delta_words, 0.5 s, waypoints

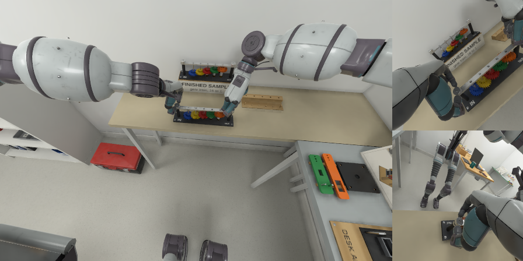R 156 500 427, -2 100 0, -62 -1 -79, 15, tips 24 33 133, 26 83 135, 9 54 93. L -90 499 449, 1 100 0, -30 0 -95, 15, tips 24 -33 133, 26 -83 135, 9 -55 93. Base. Camera 577, 0 84 54, 100 0 0

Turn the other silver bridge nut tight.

R down 2 near 2 tipaway 1 ccw 58 tipright 1t500500500i501500500m500500500 L near 3 ccw 58 open 1t500501500i500500500m500500500 B500500500
